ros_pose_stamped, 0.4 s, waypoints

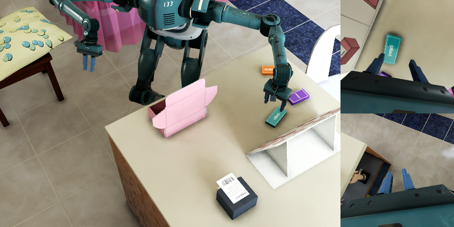R 453 -233 139, 50 1 -87, 1 -100 0, 26. L 354 645 87, -1 -1 -100, -32 -95 1, 68. Base. Camera 1609 687 1536, -57 -25 -78, -35 94 -5
right_pose: {position: {x: 0.4525, y: -0.2330, z: 0.1394}, orientation: {x: -0.966, y: -0.005, z: -0.258, w: 0.002}}
right_gripper: {position: 0.0262}
left_pose: {position: {x: 0.3544, y: 0.6449, z: 0.0873}, orientation: {x: 0.987, y: -0.162, z: -0.003, w: 0.005}}
left_gripper: {position: 0.0682}
base: {forward: 0.0000, left: 0.0000, turn_left: 0.000}

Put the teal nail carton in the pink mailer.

right_pose: {position: {x: 0.4524, y: -0.2328, z: 0.1393}, orientation: {x: -0.966, y: -0.005, z: -0.258, w: 0.002}}
left_pose: {position: {x: 0.3608, y: 0.6647, z: 0.0842}, orientation: {x: 0.986, y: -0.166, z: 0.000, w: 0.000}}
base: {forward: 0.0001, left: -0.0003, turn_left: 0.000}
